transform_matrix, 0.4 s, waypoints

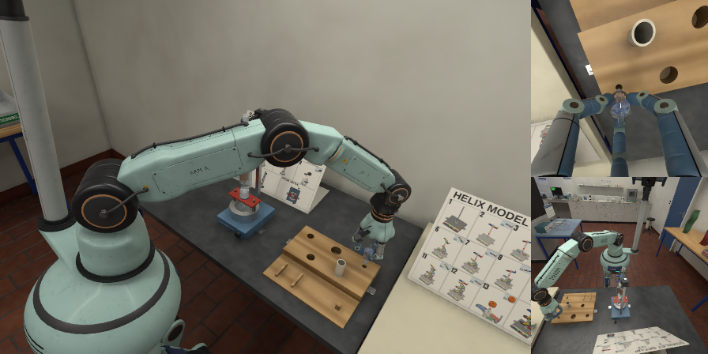R 519 -392 816, 0 0 -100, 66 75 0, 21, tips 0 -17 146, 17 10 146, -17 10 146. Base. Camera -209 -571 1551, 63 52 -58, 67 -74 5
matrix: -0.750 0.661 0.004 0.519 0.661 0.750 -0.002 -0.392 -0.004 0.001 -1.000 0.816; gripper: 0.021; thumb: 0.000 -0.017 0.146; index: 0.017 0.010 0.146; middle: -0.017 0.010 0.146
base: 0.000 0.000 0.000

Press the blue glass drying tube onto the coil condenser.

matrix: -0.750 0.661 0.003 0.518 0.661 0.750 -0.001 -0.390 -0.003 0.001 -1.000 0.819; gripper: 0.006; thumb: 0.000 0.004 0.134; index: -0.009 -0.006 0.127; middle: 0.011 -0.006 0.127
